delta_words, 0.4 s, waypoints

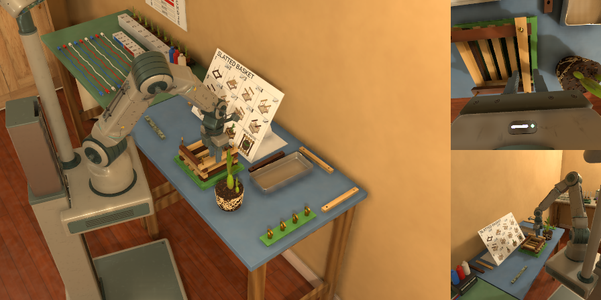R -55 1196 1311, 0 100 1, 59 1 -81, 30. Base. Camera 1298, -1 66 75, 100 2 0

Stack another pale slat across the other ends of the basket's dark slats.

R right 59 up 56 away 9 tipnear 2 ccw 14 tipright 2 close 3 B500500500
